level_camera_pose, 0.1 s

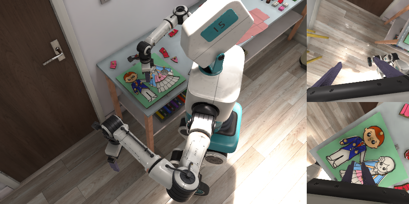R -60 1246 987, 5 100 0, -4 0 100, 27. L -156 1038 410, 0 100 0, 28 0 96, 128. Base. Camera 1304, -2 84 54, 100 2 0
R485812497505600500496500600027 L461759353500600500528500596128 B500500500

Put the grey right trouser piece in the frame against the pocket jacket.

R499812501510599499513500599027
